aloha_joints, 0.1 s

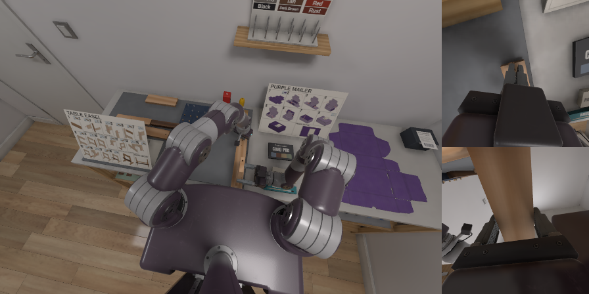R joints 17 80 42 73 -106 -87 -14, 291 -36 140, 1 100 2, -100 1 0, 70. L joints -25 72 24 53 0 18 -1, 545 -35 64, 22 -10 -97, -42 -91 0, 6. Torso joints 870. Base. Head 10 62. Camera 7 10 927, 46 8 -88, 17 -99 0
[-0.432, 1.251, 0.416, 0.917, 0.006, 0.309, -0.010, 0.07, 0.299, 1.397, 0.734, 1.267, -1.853, -1.518, -0.249, 0.74, 0.870, 0.000, 0.000, 0.000, 0.168, 1.083]

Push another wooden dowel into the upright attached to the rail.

[-0.432, 1.269, 0.412, 0.905, 0.008, 0.308, -0.012, 0.00, 0.301, 1.399, 0.735, 1.267, -1.852, -1.515, -0.248, 0.63, 0.870, 0.000, 0.000, 0.000, 0.170, 1.083]
